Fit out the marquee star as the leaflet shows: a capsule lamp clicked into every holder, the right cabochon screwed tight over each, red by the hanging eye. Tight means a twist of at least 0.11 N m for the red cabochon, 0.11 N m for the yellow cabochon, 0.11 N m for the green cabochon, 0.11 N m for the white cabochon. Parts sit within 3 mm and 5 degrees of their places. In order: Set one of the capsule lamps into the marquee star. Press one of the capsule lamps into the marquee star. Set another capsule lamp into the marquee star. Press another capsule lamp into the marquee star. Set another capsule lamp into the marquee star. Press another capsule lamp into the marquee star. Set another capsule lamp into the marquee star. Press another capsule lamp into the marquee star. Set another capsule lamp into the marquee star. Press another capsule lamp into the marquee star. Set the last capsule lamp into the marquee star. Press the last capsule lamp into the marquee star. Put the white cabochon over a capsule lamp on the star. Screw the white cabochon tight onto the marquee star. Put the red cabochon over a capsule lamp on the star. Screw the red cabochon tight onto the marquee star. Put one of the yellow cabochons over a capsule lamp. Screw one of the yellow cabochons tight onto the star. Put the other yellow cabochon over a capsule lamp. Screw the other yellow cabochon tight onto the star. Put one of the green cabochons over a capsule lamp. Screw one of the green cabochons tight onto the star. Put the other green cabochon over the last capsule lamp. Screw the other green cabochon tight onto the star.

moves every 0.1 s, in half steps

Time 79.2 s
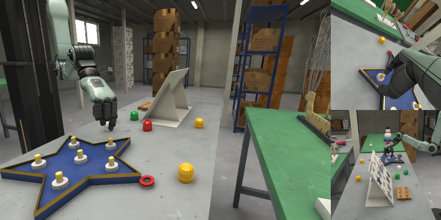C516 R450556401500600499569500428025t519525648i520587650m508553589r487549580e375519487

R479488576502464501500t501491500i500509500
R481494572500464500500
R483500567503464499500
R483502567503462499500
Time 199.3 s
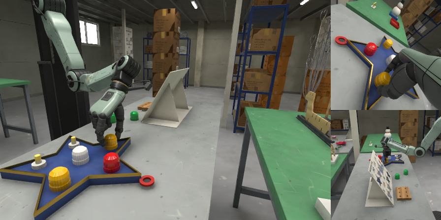C516 R455567392500600500454500411027t520524649i519587650m508554576r486551567e400529469

R500500500500418500500t500494500i500507500m500498508r500499506
R499502502498420499500t500497500i500504500m500499510r500499506
R500502500499426497500m500499508r500499507
R500500500501428498500i500499500m500501506r500499506
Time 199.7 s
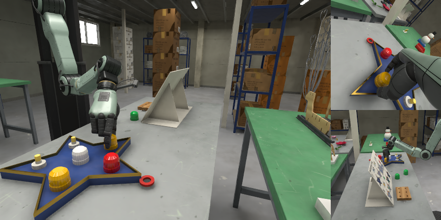C516 R455567392499600500512500401033t520520649i519593650m508552586r487550575e387536475

R500500500501430498500r500498505
R500500500499432497500m500501503r500499503
R500500500501434498500
R498502499501434498500
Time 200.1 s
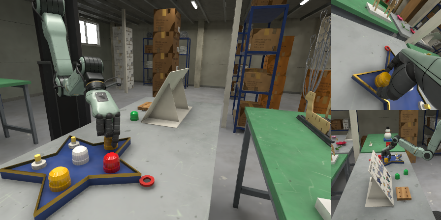C516 R455567392499600500561500421033t520520649i519592650m508553589r487548579e380538475

R501502498501434498500
R500500500503436499500
R500500500503434499500
R500502500501430498500
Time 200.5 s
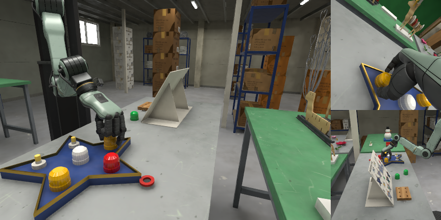C516 R455567392500600499592500461033t520520649i519592650m508553589r487548579e379536469

R500500500503428499500
R500500500502426501500
R501500498502422501500
R500500500502420501500
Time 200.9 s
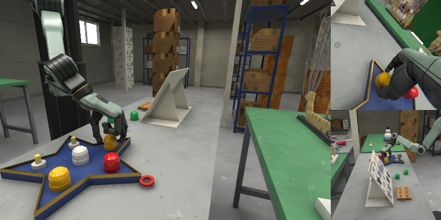C516 R456567392500600498598500518033t520520649i519592650m508553589r487548579e383530456

R500498500502418501500
R498498499504416502500t500503500i500496500
R500498500504416502500t500505500i500494500
R499498502504422502500t500505500
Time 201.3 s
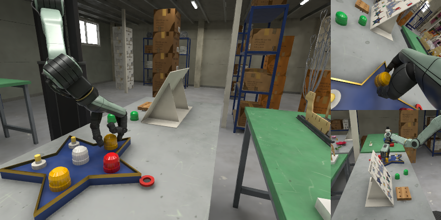C516 R455568392501600499568500573028t520523649i519588650m508553589r487548579e392518441

R499496502502444501500t500505500i501494500
R499496502502468501500t500504500i501494500
R499498502501486503500t500499500i501494500
Rt500504499i500496499
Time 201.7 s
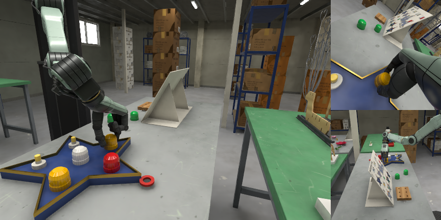C516 R455567392500600500550500586025t520524649i520584651m508553589r487548579e398510435

Rt500509498i500493498m500500497r500500497
R500500500500500500500t500511498i501491498m500499496r500500496
R500498500t500508499i501493499
Rm500500496r500500497
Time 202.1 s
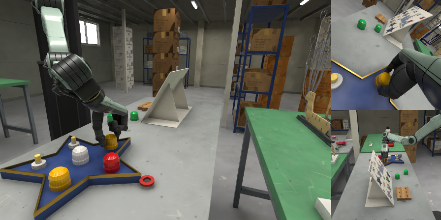C516 R455567392500600500550500586023t520526649i520584650m508552586r487548576e398510435

Rm500500496r500500497
Rm500500496r500500497
R500500500500518500500m500500496r500501497
R500500500500552500500m500500496r500501497
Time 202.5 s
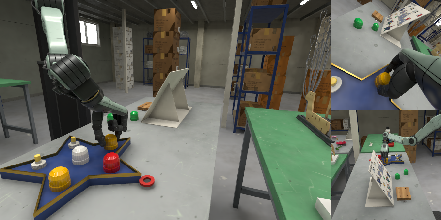C516 R455567392500600500560500580024t520525649i520584650m508552581r487549572e397512436

R500500500500574500500
R498500499500582500500t500509498i500492498m500500497r500501497
R500500500498584499500t501510498i501491498m500501497
R500500500498582499500t501511498i501489498r500501498
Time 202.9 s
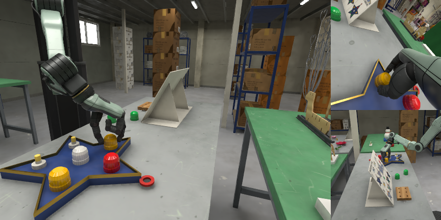C516 R455567392499600500596501529024t520526649i520584650m509553577r486550569e387525449

R500500500499580497500m500502499r500502498
R500500500499578497500
R500500500500574500500
R500500500499570502500
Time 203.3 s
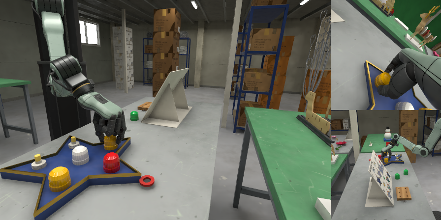C516 R455567392500600501596500471024t520526649i520584650m508554576r486552567e380534463

R499500502497568501500
R499500502498568499500
R499500502500566500500
R500500500499564502500
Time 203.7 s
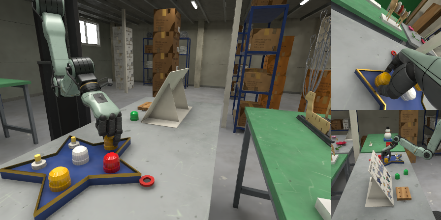C516 R455567392501600501569500427024t519527649i520584650m508555576r486552567e379537473

R500500500499564502500
R499500502499564502500
R499500502499566502500
R499500502499568502500
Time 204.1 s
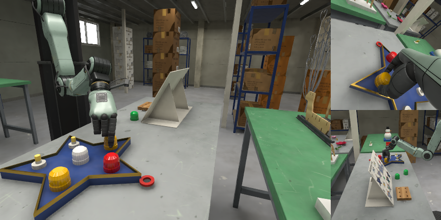C516 R455567392502600500525499403024t520527649i520584650m508555576r486552567e382537476

R499500502500570504500
R499500502501572503500
R499500502501576503500
R499500502501580503500
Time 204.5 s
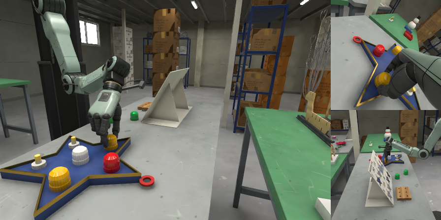C516 R455568392502600499468500405024t520527649i520584650m508555576r486552567e392534473

R499500502503582503500
R499500502503582503500
R501500503501574503500t500507499i501492498
R499498502501546503500t500502500i500498500
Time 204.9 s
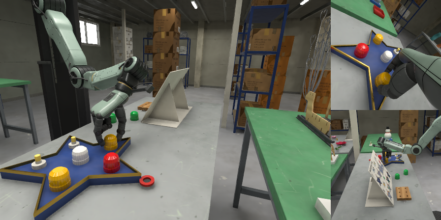C516 R455568392501600499422500438024t520527649i520585650m508555576r486552567e406524465

R499498502t500499500i500501500
R499498502502488501500
R499500502502466501500t500499500i500501500
R500500500500442500500t500499500
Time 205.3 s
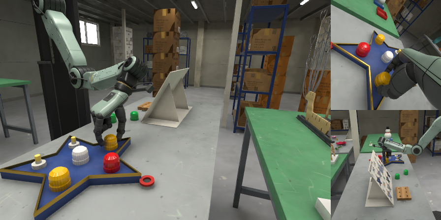C516 R455567392500600500432500426026t520525649i519587651m508555576r486552567e405525466

R500500500500426500500t500496500i500503500
R500500500500420500500t500494500i500507499m500499504r500498504
R500500500500418500500t499496500m500500507r500498506
R500500500499422497500i500503500m500500507r500499506
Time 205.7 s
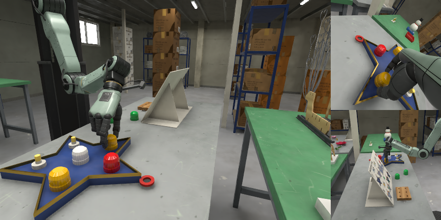C516 R455567392499600500487500401034t520520649i519593650m509554581r487550572e392534473

R498500499499426497500m499500507r500499507
R498500499499428497500i500498500m499499506r500499506
R500500500501430498500m500499505r500498505
R500500500501432498500m500500502r500499503
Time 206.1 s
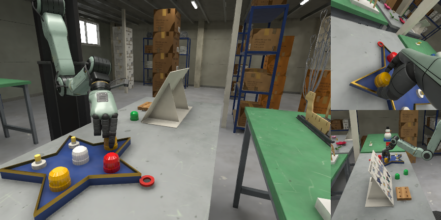C516 R455567392499600500541500409033t519520649i519592650m508553588r487549578e382537475

R500500500501434498500m500500502
R500500500501434498500
R500500500501434498500m500499501
R500500500501434498500
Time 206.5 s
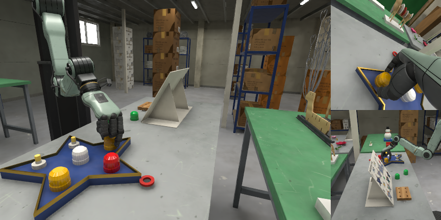C516 R455567392499600499580500441033t519520649i519592650m508553589r487548579e379537472

R501500498501434498500
R501502498501432498500
R500500500502428501500
R500500500502424501500
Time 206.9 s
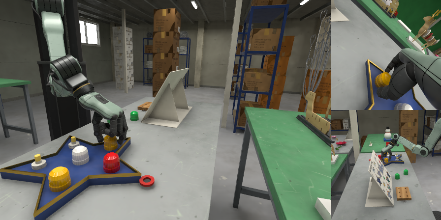C516 R455568392500600499600500491033t519520649i519592650m508552589r487548579e381534463

R500498500503422499500
R498498499503420499500
R500498500502416501500
R500498500502416501500t500504500i500497500
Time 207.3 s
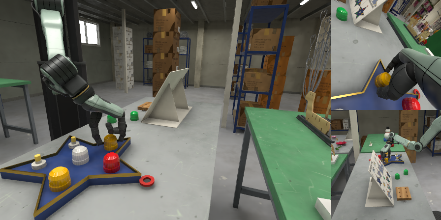C516 R455568392501600499586500551033t519520649i519591650m508552589r487548579e387524448

R500498500502418501500t500505500i500495500
R500498500501426503500t500505500
R500496500501448503500t500504500i500495500
R500496500502470501500t500504500i500495500
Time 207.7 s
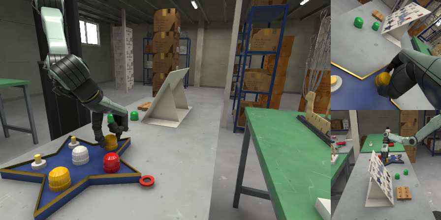C516 R455568392501600499553500585025t520525649i520586650m508552589r487548579e397512437

R499498502502488501500t500499500
Rt500501500i500499500
Rt500506499i501495499m500500499r500500499
Rt500511498i501492498m500500496r500500496
R500500500t500513498i501489498
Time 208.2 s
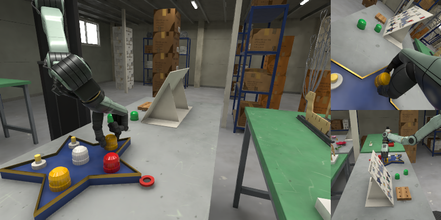C516 R455568392500600500550500586024t520526649i520584650m508552588r487548578e398510436

Rt501512498i501490498m500500496r500500496
R500498500500506500500t501512498i501489498m500500496r500500497
R500500500500536500500m500500496r500500497
R500500500500566500500m500500496r500501497
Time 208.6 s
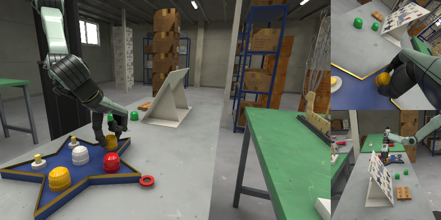C516 R455568392500600500561500580022t520527649i520584650m508552582r487549573e396513438

R500500500500578500500
R500500500500582500500m500500496r500501497
R500500500499584497500
R500500500499582497500m500501497r500501497
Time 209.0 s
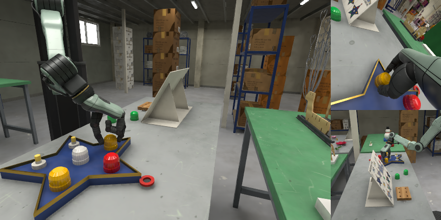C516 R455568392500600500596500529022t519527649i520584650m508552578r487550570e386527451

R500500500498578499500
R500500500498576499500
R500500500498574499500m500501499r500501499
R500500500500572500500
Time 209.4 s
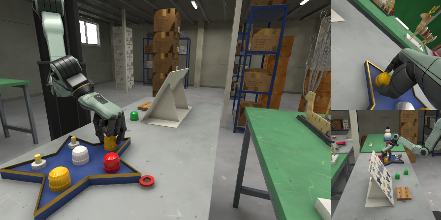C516 R455568392500600500596500471023t519527649i520584650m508553577r487551568e380535465

R500500500500570500500
R500500500497568501500
R499500502497566501500
R499500502497566501500
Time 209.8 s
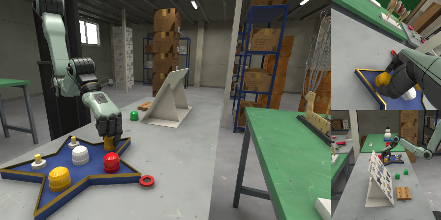C516 R455568392501600500568500427023t519527649i520584650m508554576r486551568e379538473

R500500500499566502500
R500500500499566502500
R499500502499566502500
R497500501499568502500t503511498
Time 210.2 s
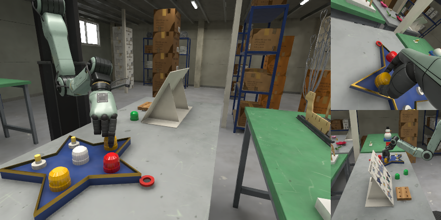C516 R455568392501600500524500403023t518527649i520584650m508554576r486551568e383537476

R497500501499572502500
R499500502499572502500
R502500501501562503500t506511498
R502500501501550503500
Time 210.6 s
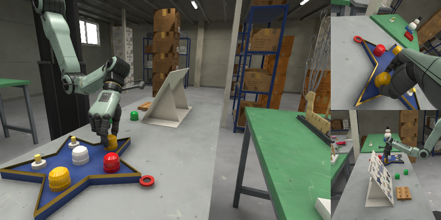C516 R455568392501600499473500404022t516528648i520584650m508554576r486551568e393533473

R499500502501530503500
hold
Rt509512498
hold
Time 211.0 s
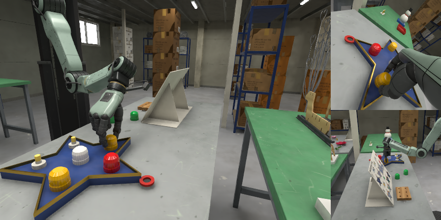C516 R455568392500600500461500408023t517527648i520585650m508554576r486551568e396532471

R499500502500502500500
R502500501500512500500
R503500499500524500500
R503500499500526500500
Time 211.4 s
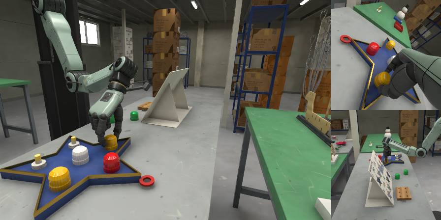C516 R455568392500600500452500412023t520527649i520584650m508554576r486551568e398530470

R502500501500522500500
R500498500500514500500
Rt503510498i501489498
hold
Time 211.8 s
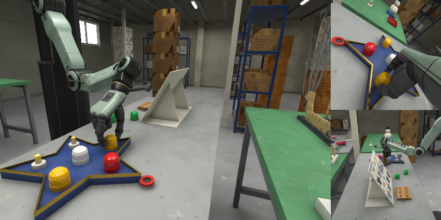C516 R455568392500600499444500417022t520528648i520584650m508554576r486551568e400529469

hold
Rt502506499i501494499
R499494502t500501500i500499500
R499478502t500499500i500501500
R500462504500500500500
